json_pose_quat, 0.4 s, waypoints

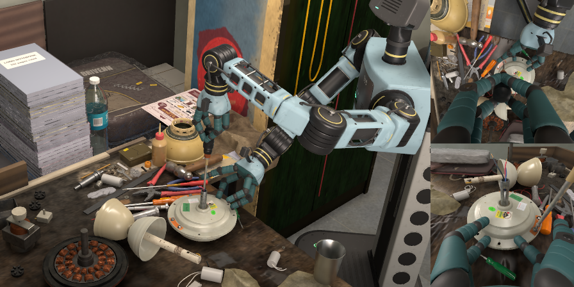R 492 276 73, 61 62 -49, 71 -70 0, 97, tips 19 -28 131, 19 85 120, -19 28 131, -19 -28 131. L 548 241 246, 5 -2 -100, -84 53 -5, 0, tips 19 3 129, 19 -6 131, -19 -4 131, -19 5 130. Camera 524 1727 1172, 0 -84 -54, -100 -5 7
{"right": {"position": [0.492, 0.276, 0.073], "rotation": [0.193, -0.797, -0.333, -0.465], "gripper": 0.097, "thumb": [0.019, -0.028, 0.131], "index": [0.019, 0.085, 0.120], "middle": [-0.019, 0.028, 0.131], "ring": [-0.019, -0.028, 0.131]}, "left": {"position": [0.548, 0.241, 0.246], "rotation": [0.018, -0.483, 0.875, -0.019], "gripper": 0.000, "thumb": [0.019, 0.003, 0.129], "index": [0.019, -0.006, 0.131], "middle": [-0.019, -0.004, 0.131], "ring": [-0.019, 0.005, 0.130]}}

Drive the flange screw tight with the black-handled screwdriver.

{"right": {"position": [0.493, 0.276, 0.067], "rotation": [0.190, -0.800, -0.334, -0.461], "gripper": 0.098, "index": [0.019, 0.086, 0.120], "middle": [-0.019, 0.027, 0.131], "ring": [-0.019, -0.031, 0.132]}, "left": {"position": [0.549, 0.241, 0.241], "rotation": [0.014, -0.276, 0.961, -0.020], "thumb": [0.018, -0.026, 0.108], "index": [0.019, 0.036, 0.091], "middle": [-0.019, 0.038, 0.090], "ring": [-0.019, -0.036, 0.091]}}
